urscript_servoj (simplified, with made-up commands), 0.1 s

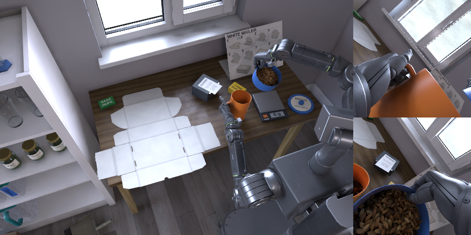R joints 114 32 -108 76 97 -56 22, 650 -131 240, -1 0 -100, 92 39 0, 0, tips 14 34 105, 17 44 106, 4 43 105, -10 39 102, -24 40 92. L joints 7 -6 -16 105 -24 -15 109, 593 35 132, 68 -72 13, -72 -69 -7, 0, tips 45 -84 65, 19 -38 47, 4 -37 44, -10 -35 39, -24 -36 47. Torso joints 604. Base. Camera -175 559 1261, 55 -16 -82, -33 -94 -3
right: servoj([1.9838, 0.5618, -1.8783, 1.3307, 1.6976, -0.9728, 0.3914])
right: rq_move(255)
right: set_thumb([0.014, 0.034, 0.105])
right: set_index([0.017, 0.044, 0.106])
right: set_middle([0.004, 0.043, 0.105])
right: set_ring([-0.010, 0.039, 0.102])
right: set_little([-0.024, 0.040, 0.092])
left: servoj([0.1158, -0.1131, -0.2744, 1.8326, -0.4140, -0.2705, 1.8974])
left: rq_move(255)
left: set_thumb([0.045, -0.084, 0.065])
left: set_index([0.019, -0.038, 0.047])
left: set_middle([0.004, -0.037, 0.044])
left: set_ring([-0.010, -0.035, 0.039])
left: set_little([-0.024, -0.036, 0.047])
set_torso([0.604])
set_base([0.000, 0.000, 0.0000])

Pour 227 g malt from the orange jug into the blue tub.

right: servoj([1.9870, 0.4906, -1.8574, 1.3012, 1.6610, -0.9420, 0.4465])
right: set_thumb([0.017, 0.064, 0.087])
right: set_index([0.016, 0.025, 0.097])
right: set_middle([0.004, 0.036, 0.101])
right: set_ring([-0.009, 0.035, 0.100])
left: servoj([0.1159, -0.1127, -0.2753, 1.8356, -0.4115, -0.2761, 1.8985])
left: set_thumb([0.046, -0.084, 0.065])
left: set_index([0.020, -0.039, 0.047])
left: set_middle([0.004, -0.039, 0.045])
left: set_ring([-0.011, -0.037, 0.039])
left: set_little([-0.024, -0.037, 0.047])
set_base([0.000, 0.000, -0.0001])
